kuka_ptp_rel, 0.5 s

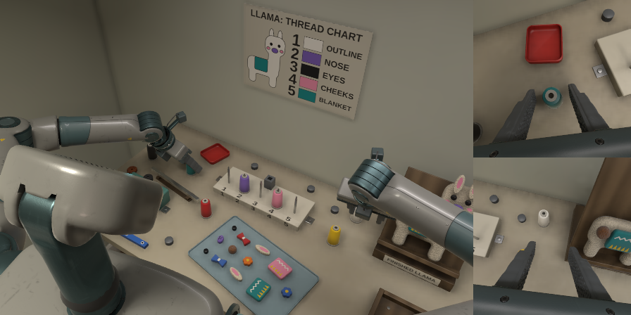R joints 85 62 -84 127 -120 85 76, 603 -333 151, 49 -9 -87, -17 -98 0, 57. L joints 82 43 -96 94 -113 53 33, 754 219 35, 45 -21 -87, -42 -91 0, 56. Torso joints 682. Base. Camera -134 -248 921, 71 25 -65, 32 -95 -1

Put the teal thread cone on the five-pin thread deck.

R: PTP_REL {A1 -0.70, A2 -1.96, A3 -0.35, A4 -2.13, A5 -1.19, A6 0.49, A7 1.79}
L: PTP_REL {A1 1.16, A2 0.20, A3 0.42, A4 0.51, A5 1.16, A6 1.23, A7 -0.33}
L: GRIP(21.9)
